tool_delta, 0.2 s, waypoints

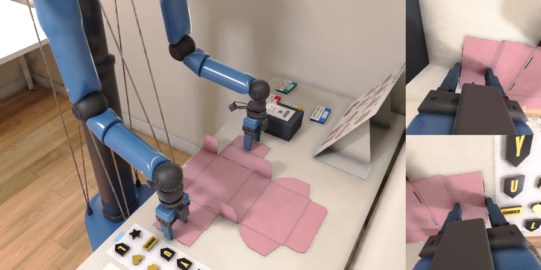R -81 921 688, 3 100 5, -56 6 -82, 60. L 182 921 1072, -3 100 -5, -56 -6 -83, 60. Base. Camera 937, 0 64 77, 100 0 0

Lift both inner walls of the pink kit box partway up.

R500494502 L500506502 B500500500
